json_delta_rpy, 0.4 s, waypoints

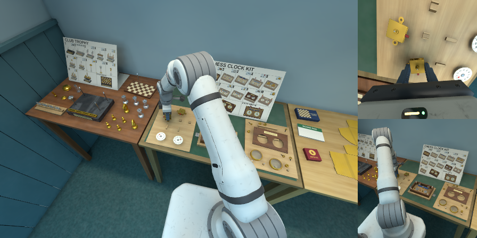R 560 359 37, 0 0 -100, -95 -30 0, 37. Base. Camera -2 167 764, 60 13 -79, 21 -98 0

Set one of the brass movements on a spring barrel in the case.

{"arm": {"position": {"x": -13.5, "y": -38.8, "z": 56.8}, "rotation": {"roll": 0.0, "pitch": 0.1, "yaw": -11.9}, "grip": 0.27}}
